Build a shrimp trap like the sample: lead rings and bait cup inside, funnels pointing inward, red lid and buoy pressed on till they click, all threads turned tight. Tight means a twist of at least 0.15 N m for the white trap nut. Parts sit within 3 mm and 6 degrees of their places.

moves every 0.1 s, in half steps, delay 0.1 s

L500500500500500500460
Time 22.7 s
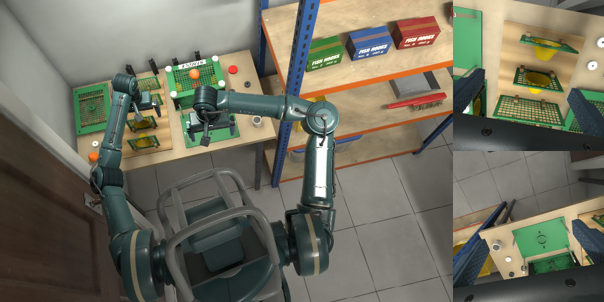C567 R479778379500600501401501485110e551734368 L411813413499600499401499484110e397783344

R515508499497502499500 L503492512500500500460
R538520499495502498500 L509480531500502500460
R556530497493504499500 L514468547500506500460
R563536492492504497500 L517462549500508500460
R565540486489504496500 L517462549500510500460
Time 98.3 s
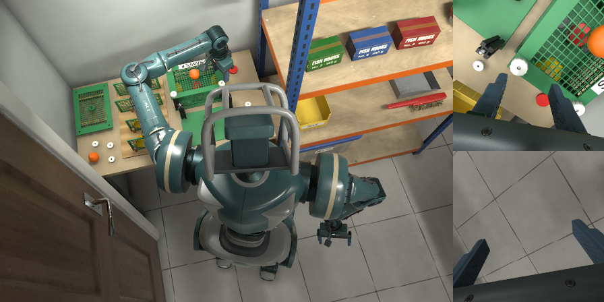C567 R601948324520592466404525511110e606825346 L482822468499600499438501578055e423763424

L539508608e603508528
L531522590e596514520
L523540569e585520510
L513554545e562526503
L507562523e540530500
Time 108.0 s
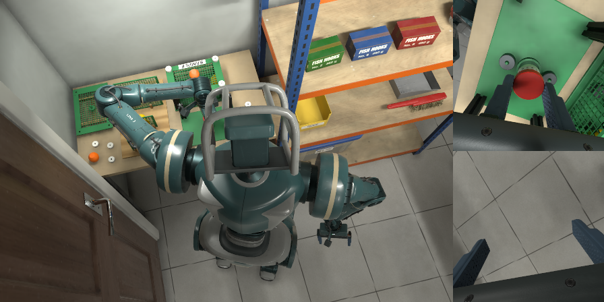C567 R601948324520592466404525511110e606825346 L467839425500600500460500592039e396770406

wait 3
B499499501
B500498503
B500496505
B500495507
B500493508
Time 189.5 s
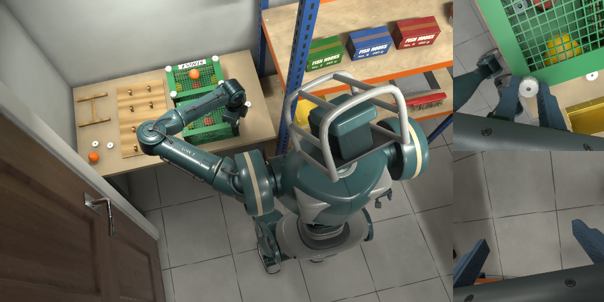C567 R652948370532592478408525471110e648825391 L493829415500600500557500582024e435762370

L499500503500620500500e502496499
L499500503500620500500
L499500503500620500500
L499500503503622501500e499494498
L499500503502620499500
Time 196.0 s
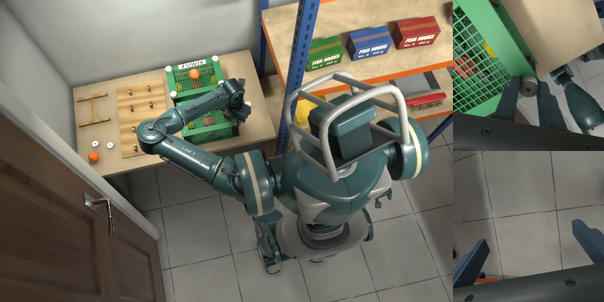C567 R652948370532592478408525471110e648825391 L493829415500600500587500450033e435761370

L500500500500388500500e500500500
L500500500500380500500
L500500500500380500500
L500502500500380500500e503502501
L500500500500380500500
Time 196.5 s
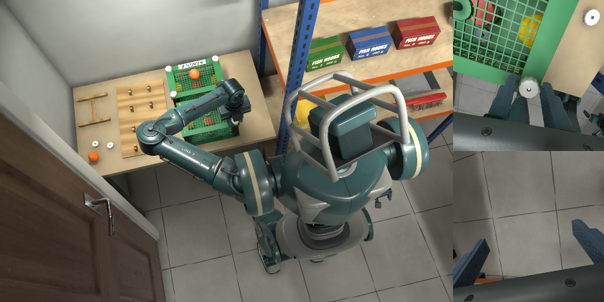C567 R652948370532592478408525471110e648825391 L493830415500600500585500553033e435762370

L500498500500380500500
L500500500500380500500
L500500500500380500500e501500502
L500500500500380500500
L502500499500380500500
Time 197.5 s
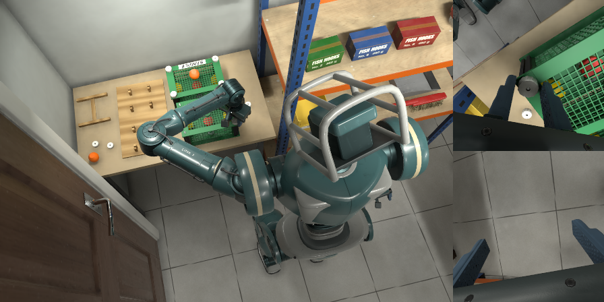C567 R652948370532592478408525471110e648825391 L493829415499600500406499535033e435764370

L500500500499378498500
L500500500500378500500
L500500500500380500500
L500500500500380500500
L500500500500380500500e500500500
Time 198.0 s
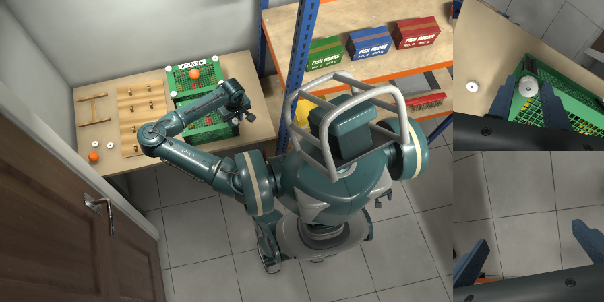C567 R652948370532592478408525471110e648825391 L493829415500600500421500439033e435765369

L500500500500380500500
L500500500500380500500
L500500500500380500500
L500500500500388500500e500502500
L500500500500430500500
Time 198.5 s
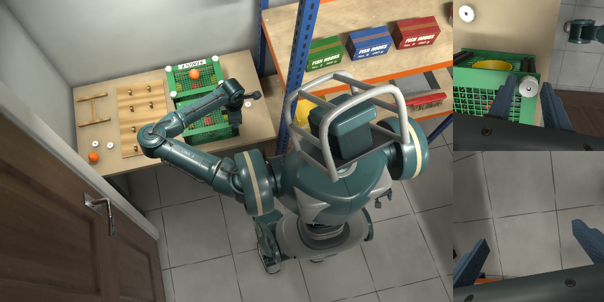C567 R652948370532592478408525471110e648825391 L493829415500600499529499404033e435766369

L500500500500474500500
hold
hold
L500500500500550500488
L500500500500600500500
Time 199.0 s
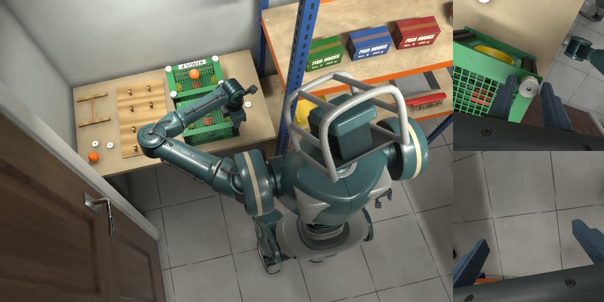C567 R652948370532592478408525471110e648825391 L493829415500600499527499404033e435766369

L500500500500620500500e501494502
L500500500502620499500
L500500500502620499500
L500500500500620500500e502490504
L500500500501622502500
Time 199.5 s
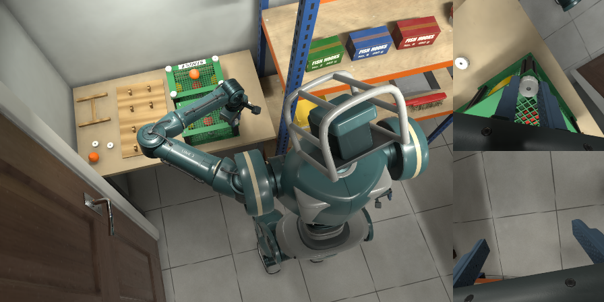C567 R652948370532592478408525471110e648825391 L493829415500600500426500433024e435764369

L500500500501622502500
L500500500500620500500
L500500500498620501500e502496504
L499500498500620500500
L499500498500620500500e500494500
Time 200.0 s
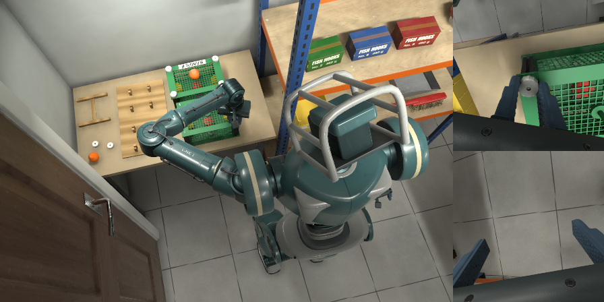C567 R652948370532592478408525471110e648825391 L493829415500600500408500538024e435764369

L499500498501620502500
L498500501501620502500
L498500501501620502500e498492501
L498500501501620502500
L498500501501620502500
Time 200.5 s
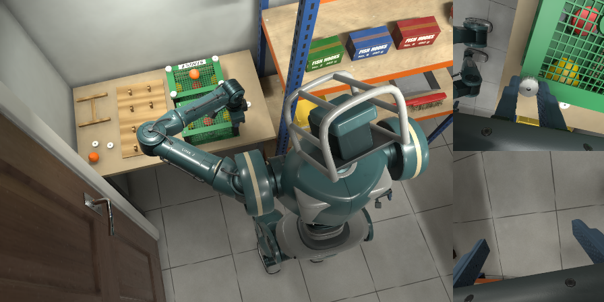C567 R652948370532592478408525471110e648825391 L493830415500600500493500600024e435762370

L498500501500622500500
L498500501501622502500e503492501
L498500501501620502500
L498500501501620502500
L498500501500620500500e504494503
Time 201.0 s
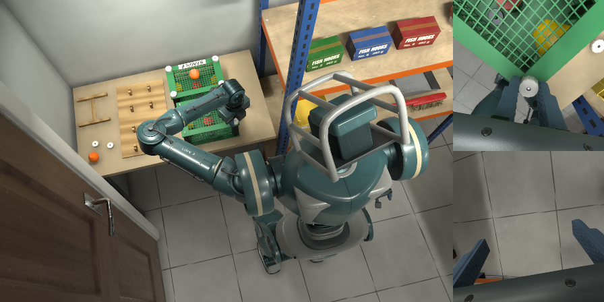C567 R652948370532592478408525471110e648825391 L493830415500600500587500549024e435762370

L499500503500620500500
L499500503501620502500
L499500503501620502500
L499500503500606500509e500494500
L501500502500524500500
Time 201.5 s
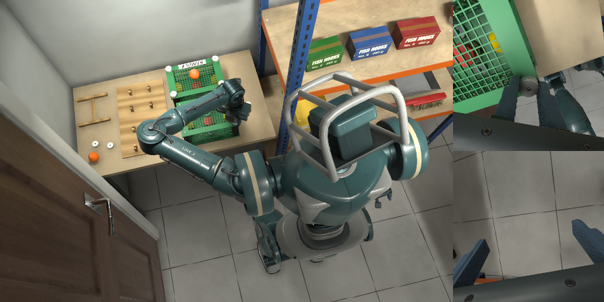C567 R652948370532592478408525471110e648825391 L493830415500600499585500447024e435761370

L501500502502436499500
L500500500500394500500
L499500498500386500500e500500500
L500500500500386500500
L500500500500386500500
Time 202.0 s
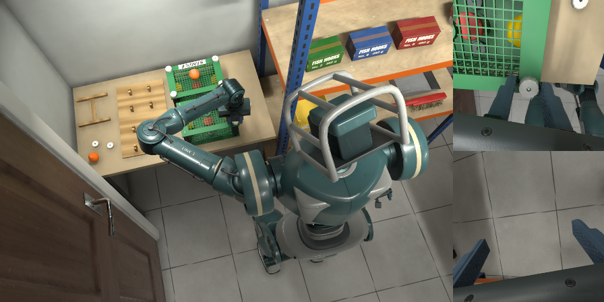C567 R652948370532592478408525471110e648825391 L493829415500600500596500528033e435761370

L500500500500386500500
L500500500500386500500e502498499
L500500500500386500500
L500498500500386500500
L500500500500386500500
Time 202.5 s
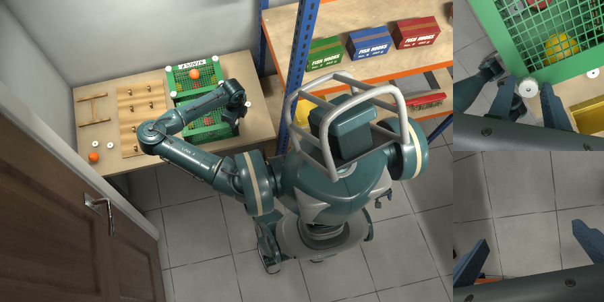C567 R652948370532592478408525471110e648825391 L493829415500600500523500597033e435762370

L500500500500386500500e497500499
L500500500500386500500
L500500500500386500500
L500500500500386500500
L500500500500386500500e496500497
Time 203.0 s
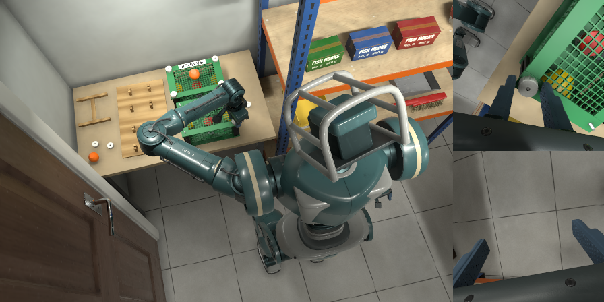C567 R652948370532592478408525471110e648825391 L493829415500600500426500567033e435763370

L500500500500388500500
L502500499500386500500
L500500500500386500500
L500500500502386499500e499500498
L500500500502386499500
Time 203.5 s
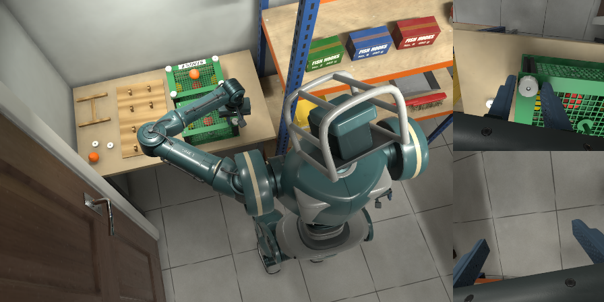C567 R652948370532592478408525471110e648825391 L493829415500600500405500469033e435764369

L500500500500394500500
L500500500499434498500
L500500500500476500500
L500500500500496500500
hold
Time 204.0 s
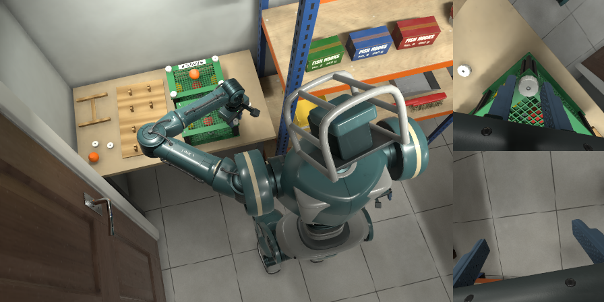C567 R652948370532592478408525471110e648825391 L493829415500600500432500426033e435765369

L500500500500508500488
L500500500500548500500
L500500500500592500500e501492502
L500500500500612500500
L500500500500616500500
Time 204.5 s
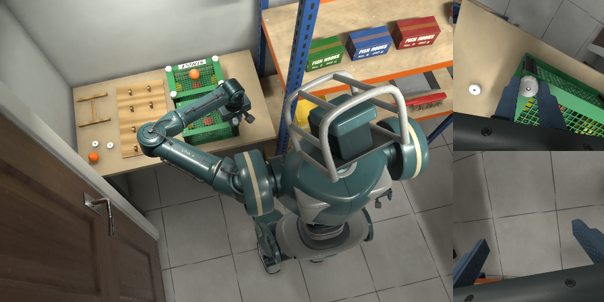C567 R652948370532592478408525471110e648825391 L493829415500600500404500473024e435764369

L500500500500616500500
L500500500500616500500e501492502
L500500500500616500500
L500500500500616500500
L498500501500616500500
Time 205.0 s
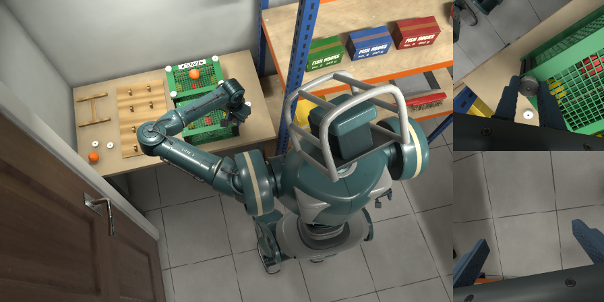C567 R652948370532592478408525471110e648825391 L493829415500600500431500572024e435763370

L498500501500616500500e499490503
L498500501500616500500
L498500501500616500500
L498500501500616500500
L498500501500616500500e503492501
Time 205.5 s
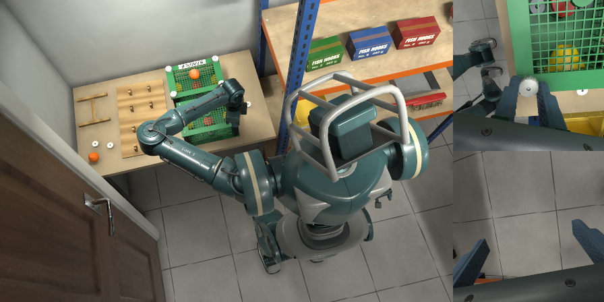C567 R652948370532592478408525471110e648825391 L493829415500600499531501595024e435762370

L498500501500616500500
L498500501500608500500
L500500500502570499500
hold
hold
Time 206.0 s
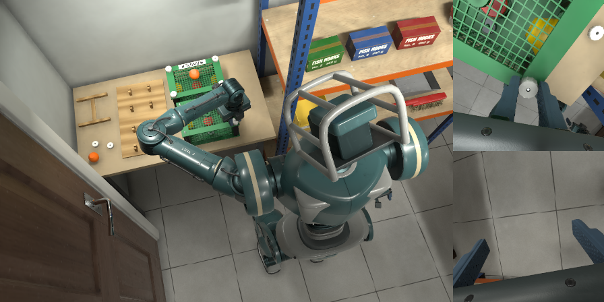C567 R652948370532592478408525471110e648825391 L493829416500600500586500550024e435762370

hold
L500500500500502500492
L500500500500508500504
L500500500500540500500
L499500498500574500500
L499500498500590500500e504492503
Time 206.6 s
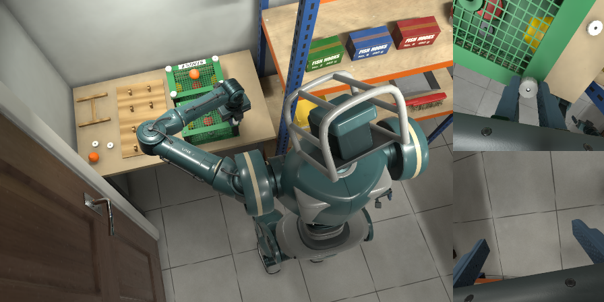C567 R652948370532592478408525471110e648825391 L493829416500600500595500532024e435762370

L500500500500588500500
L500500500501558502500
hold
hold
hold
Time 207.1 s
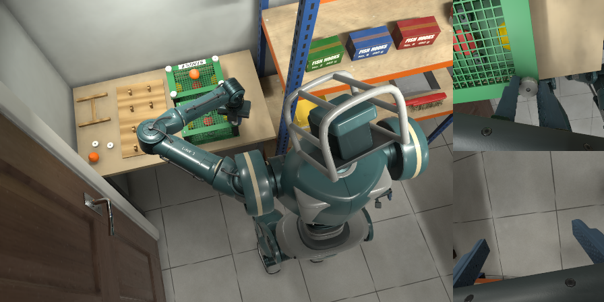C567 R652948370532592478408525471110e648825391 L493829415500600500599500483024e435761370

L500500500500462500510
L499500498500424500500
L500500500500408500500
L500500500500406500500e500498500
L500500500500406500500
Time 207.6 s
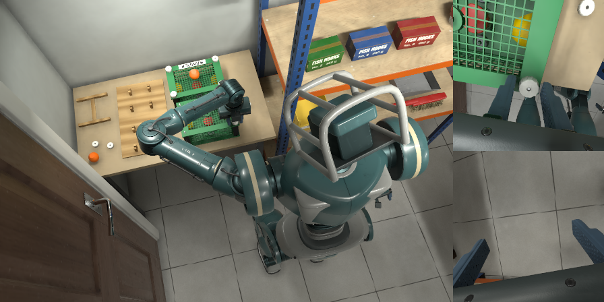C567 R652948370532592478408525471110e648825391 L493830415500600500593500535034e435761370

L500498500500406500500
L500500500500406500500
L500500500500414500484
L500500500500446500500e499498503
L500500500500480500500
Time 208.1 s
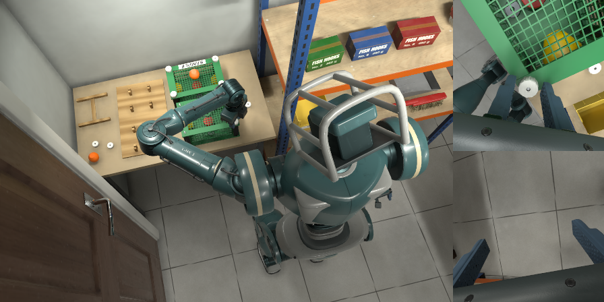C567 R652948370532592478408525471110e648825391 L493829415500600500538500593028e435762370

hold
L500500500500506500500
L500500500500538500493
L500500500499574498504
L500500500499592498500
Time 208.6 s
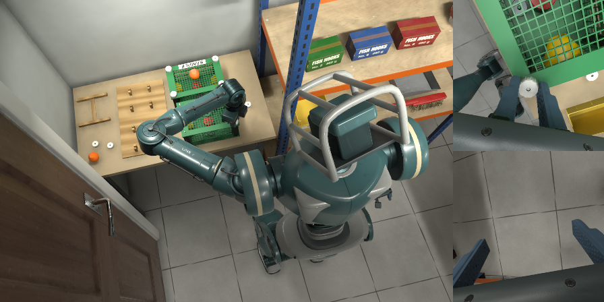C567 R652948370532592478408525471110e648825391 L493829415500600500551500586024e435762370

L500500500500590500500e504492503
L500500500500558500500
L500500500500522500500
L500500500
hold
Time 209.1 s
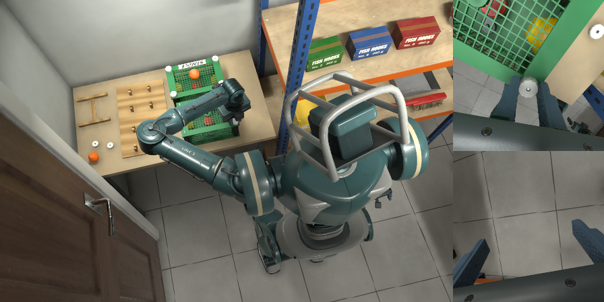C567 R652948370532592478408525471110e648825391 L493829415500600499586500550024e435761370

L500500500500508500500
L500500500500546500500
L500500500500584500500
L500500500502602499500
L500500500502600499500e503494501
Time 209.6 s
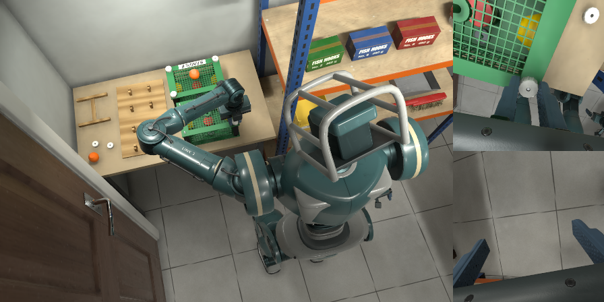C567 R652948370532592478408525471110e648825391 L493829415500600499599500512025e435761370

L500500500500564500500
L500500500500526500500
hold
hold
L499500498500514500490
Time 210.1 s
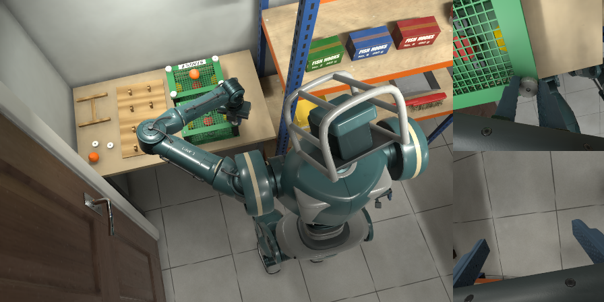C567 R652948370532592478408525471110e648825391 L493829415500600500597500474024e435761370

L499500498500528500500
L498500501500532500500
L498500501500530500500
L498500501500522500500
L500500500500516500500
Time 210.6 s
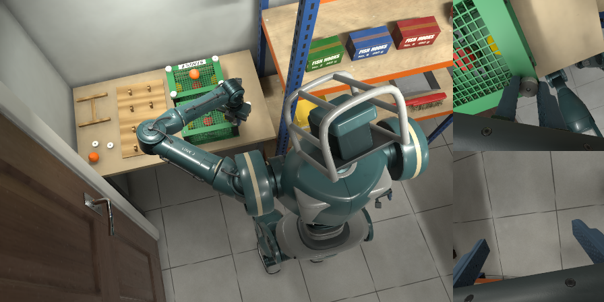C567 R652948370532592478408525471110e648825391 L493829415500600500589500455024e435761370

hold
hold
L500500500500504500511
hold
hold
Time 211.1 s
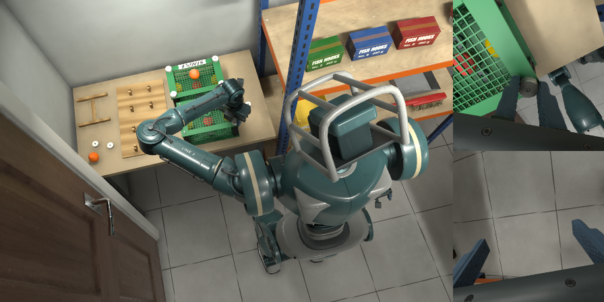C567 R652948370532592478408525471110e648825391 L493829415500600500587500450033e435761370

hold
L500496500
L500480500
L502464504500494500505
L505468515500472500500
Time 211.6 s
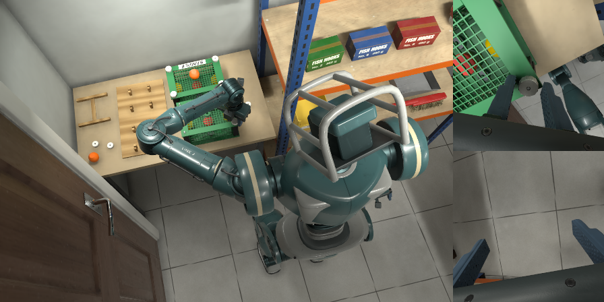C567 R652948370532592478408525471110e648825391 L493827415500600499587499450035e435759369

L511484526500448500500
L512496534500432500500e519492531
L515504535500428500500
L513506536500426500500
L513506536500426500500
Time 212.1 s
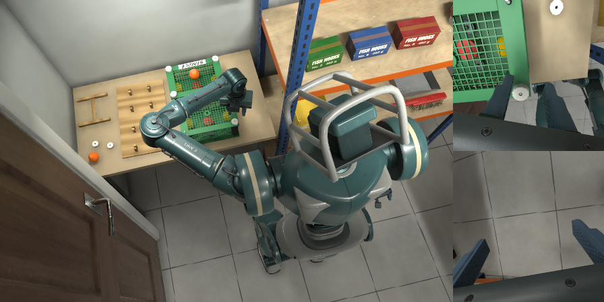C567 R652948370532592478408525471110e648825391 L496824423500600500600500501040e439758377

L513504536500426500500
L515506535500426500500
L515506535500426500500e523498529
L513506536500426500500
L514504538501426502500
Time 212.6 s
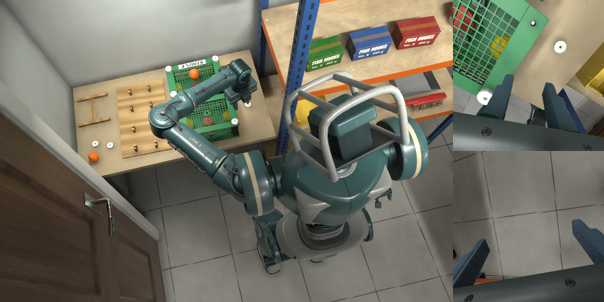C567 R652948370532592478408525471110e648825391 L500825433500600499576500565040e445759384

L515506535501426502500
L515504535500426500500
L513508536500428500500e525498523
L513516536500430500500
L512524534502434499500
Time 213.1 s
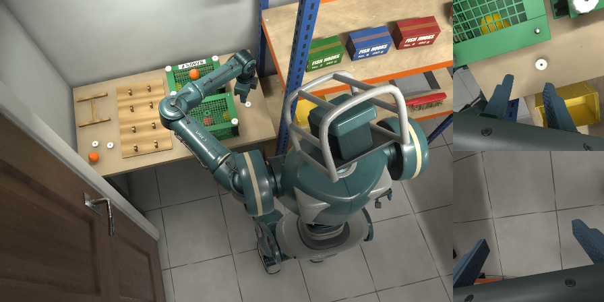C567 R652948370532592478408525471110e648825391 L503828443500600499518501598040e452760391

L509538522502450499500
L504552513500470500500
L502558508500486500500
L502558504
L500552500
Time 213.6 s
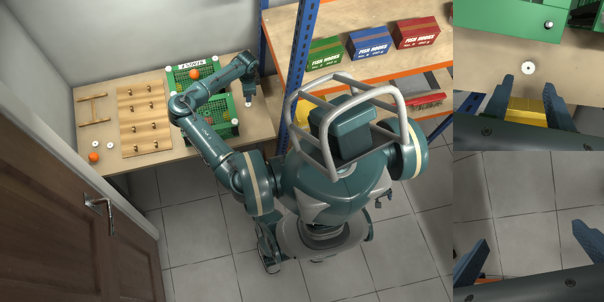C567 R652948370532592478408525471110e648825392 L505840447500600499485501599040e456767394

L499542498
L500524500
hold
L500500500
L500500500
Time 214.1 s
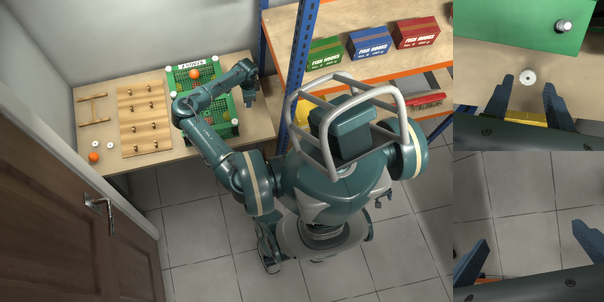C567 R652948370532592478408525471110e648825392 L505847447500600500485500599040e456771394

L500502500
L500516500
L502532499e505508502
L502538499
L500532500
L499518498
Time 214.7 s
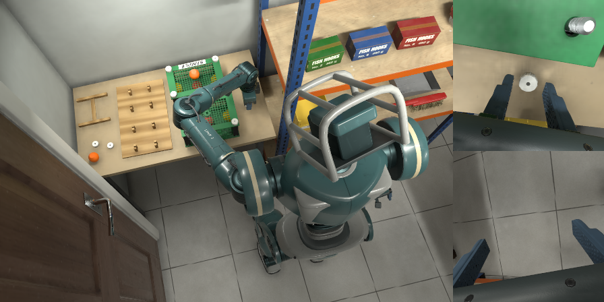C567 R652948370532592478408525471110e648825391 L506854447500600499485501599040e458773395

L500504500500498500482
L500500500
hold
hold
L500496500500500500490
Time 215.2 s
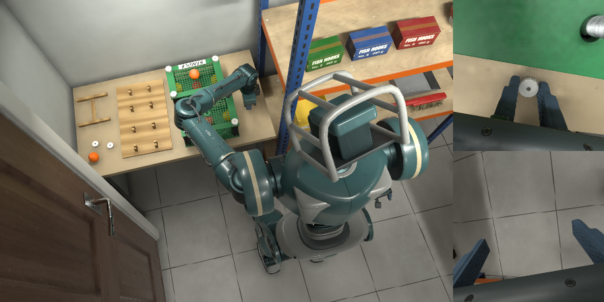C567 R652948370532592478408525471110e648825391 L505855447500600499484501599025e458774395

L500478500500500500490
L500456500500500500490
L499438498
L499430498500496500500
L496430500500480500500
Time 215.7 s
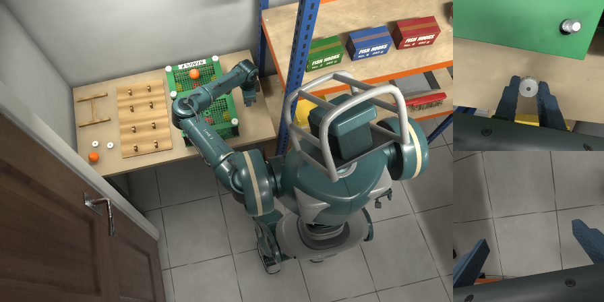C567 R652948370532592478408525471110e648825391 L505845447500600500484500599024e456768394

L493434499500460500500e488462493
L488450497500442500500
L483470497500428500500
L483482497500422500500
L484484499500422500500
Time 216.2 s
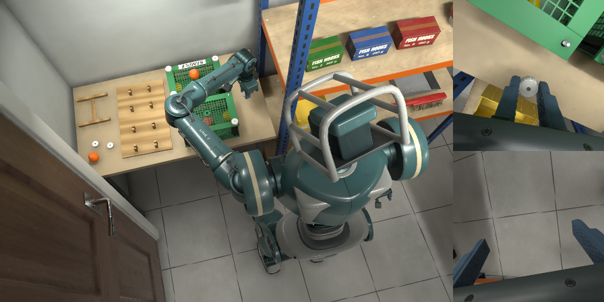C567 R652948370532592478408525471110e648825391 L502831446500600500439500580024e452762391

L483482497500422500500e492488493
L483484497499420498500e492486493
L483484497499420498500e492490493
L481484498500422500500e492494493
L483484497500422500500e491490491
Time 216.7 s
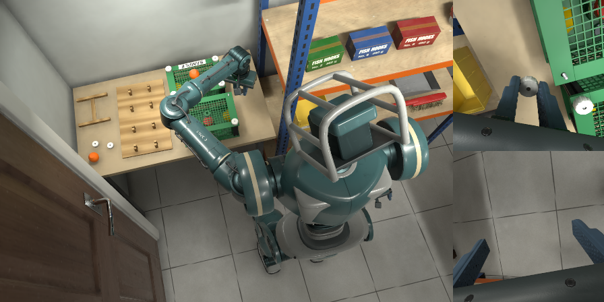C567 R652948370532592478408525471110e648825391 L498827446500600500402500518024e449760389

L483484497500420500500
L483482497500420500500
L483482497500422500500
L483484497499422498500
L483484497499420498500e490490489
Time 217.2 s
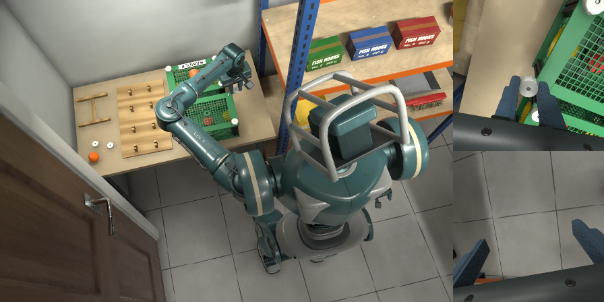C567 R652948370532592478408525471110e648825391 L493822445500600500415500448024e447758386

L481484498500420500500e494484492
L483484497500422500500
L483484497500422500500
L483482497500422500500
L483486497500422500500
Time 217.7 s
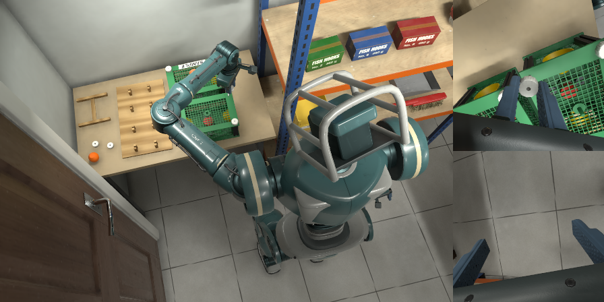C567 R652948370532592478408525471110e648825391 L488818444500600500472500404024e444755383

L486492498500430500500e494492492
L491508500500454500500e499494498
L496524500500480500500e501506502
L500522500
hold
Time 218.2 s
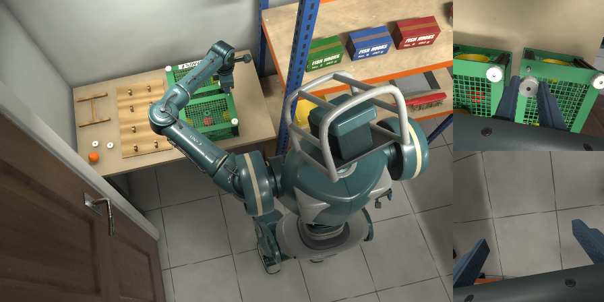C567 R652948370532592478408525471110e648825391 L486820444500600500515500401024e444756382

L500500500500500500500
hold
L500502500
L503516501
L505530502499500503500
L504532503
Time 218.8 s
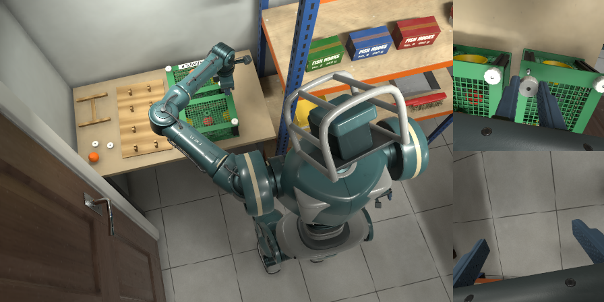C567 R652948370532592478408525471110e648825391 L486822444500600500515500401024e444757383

L503526501
L500520500
L500516500
hold
hold
